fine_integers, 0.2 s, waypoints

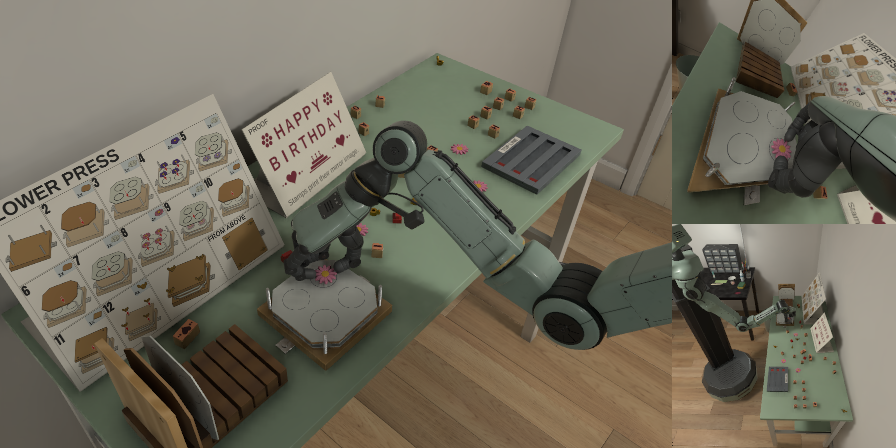R 336 576 43, 4 4 -100, -36 93 2, 17, tips 23 31 129, 23 80 130, 8 53 81, -14 50 73. Base. Camera -359 512 823, 72 4 -69, 5 -100 -1
33612,57584,4266,-5595,30434,440,1681,2250,3066,12926,2295,8045,13039,775,5268,8103,-1350,4977,7264,0,0,0

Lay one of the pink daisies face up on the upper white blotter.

34578,56457,6147,-4256,30625,538,1873,2250,2866,12926,2299,8124,13020,773,5268,8093,-1347,4955,7321,-3,-1,3
